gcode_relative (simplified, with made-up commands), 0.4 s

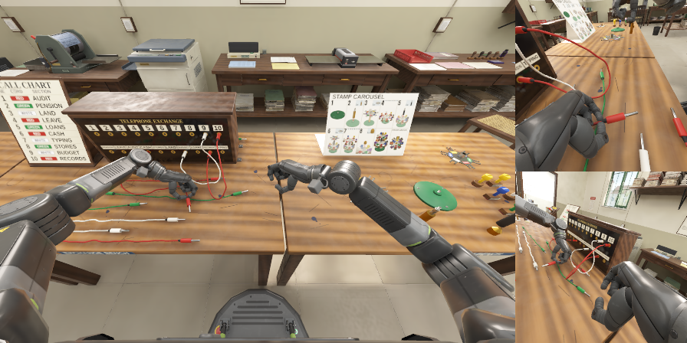R 447 -51 154, 2 53 -85, 76 54 36, 7, tips 18 31 106, 18 63 108, 7 44 74, -10 40 66, -21 39 59. L 472 278 29, -45 -25 -86, -49 87 1, 0, tips 17 -38 106, 19 -54 107, 7 -43 65, -10 -41 57, -22 -40 52. Base. Head 0 46. Camera 84 1 610, 68 0 -73, 0 -100 0

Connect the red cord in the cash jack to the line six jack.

T1 G91 G1 X0.0 Y0.0 Z0.0 A0.0 B0.0 C0.0 S7.3
T2 G91 G1 X-0.3 Y0.5 Z3.2
T2 M100 (middle) -0.2 -2.0 -0.7
T2 M100 (ring) 0.1 -2.0 -1.0
